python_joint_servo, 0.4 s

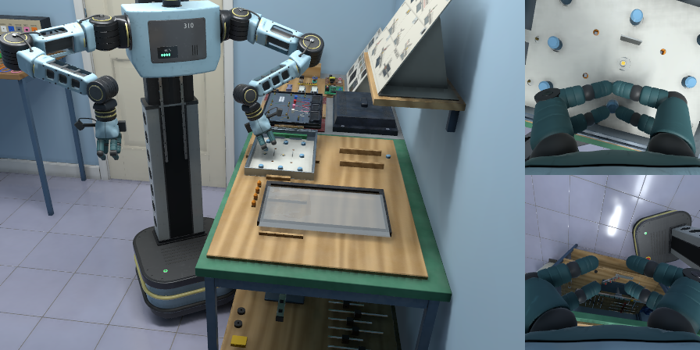R joints 84 76 -101 125 -102 77 65, 373 -290 110, -1 -1 -100, -97 26 0, 28, tips 19 -22 109, 19 22 109, -19 23 109, -19 -23 109. L joints 70 55 -106 127 -131 95 65, 341 257 45, 10 40 -91, 97 -26 -1, 0, tips 19 6 108, 19 -7 108, -19 -11 109, -19 11 109. Torso joints 735. Base. Camera 1775 -389 777, -81 35 -47, 38 92 2
right.servo_j([1.462, 1.327, -1.770, 2.179, -1.777, 1.351, 1.139])
right.gripper.move(0.028)
right.move_thumb(0.019, -0.022, 0.109)
right.move_index(0.019, 0.022, 0.109)
right.move_middle(-0.019, 0.023, 0.109)
right.move_ring(-0.019, -0.023, 0.109)
left.servo_j([1.214, 0.952, -1.851, 2.212, -2.282, 1.651, 1.136])
left.gripper.move(0.000)
left.move_thumb(0.019, 0.006, 0.108)
left.move_index(0.019, -0.007, 0.108)
left.move_middle(-0.019, -0.011, 0.109)
left.move_ring(-0.019, 0.011, 0.109)
torso.move(0.735)
base.move(0.000, 0.000, 0.000)

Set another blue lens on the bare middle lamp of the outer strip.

right.servo_j([1.461, 1.327, -1.770, 2.179, -1.777, 1.350, 1.139])
right.gripper.move(0.029)
left.servo_j([1.205, 0.945, -1.853, 2.205, -2.288, 1.640, 1.140])
left.move_thumb(0.019, 0.005, 0.108)
left.move_index(0.019, -0.006, 0.107)
left.move_middle(-0.019, -0.008, 0.108)
left.move_ring(-0.019, 0.009, 0.108)
base.move(0.000, 0.000, -0.001)
